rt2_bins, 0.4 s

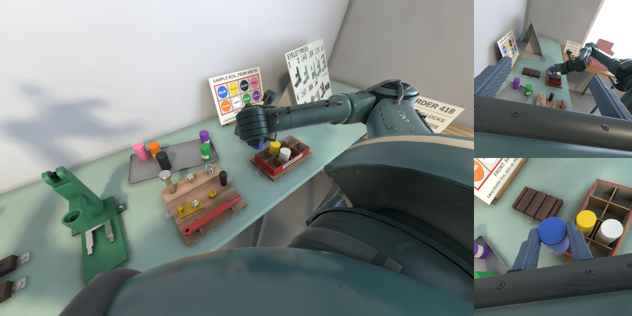R 409 -370 146, 48 -60 -63, -78 -62 -1, 37. L 500 149 431, -2 -100 -7, -100 2 7, 110. Base. Head -36 45. Camera 95 -48 467, 57 -42 -70, -59 -81 0

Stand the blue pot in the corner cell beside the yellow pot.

0 112 114 111 128 128 120 175 128 128 128 128 128 128 0 128 128 128 128 128
